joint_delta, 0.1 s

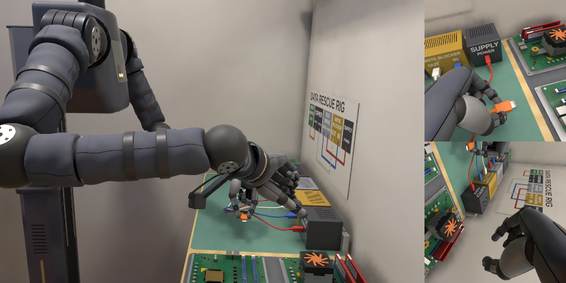R joints -5 55 6 99 97 -48 -114, 535 -401 212, 78 -7 -63, 9 100 0, 16, tips 15 25 125, 15 69 126, 7 43 74, -10 40 66, -22 39 60. L joints 22 2 -56 88 2 -59 70, 476 -139 73, -5 -47 -88, -100 1 5, 5, tips 16 -31 124, 17 -58 126, 6 -44 66, -10 -41 59, -21 -40 53. Torso joints 819. Base. Camera 341 -974 466, 5 97 -22, 100 -4 2

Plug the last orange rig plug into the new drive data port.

R500500499500499501500501t500500500i500500500m500500499r500501499l500500500 L456518504632456361556495t503477492i503522491m500500497r500499499l500499498 B500500500
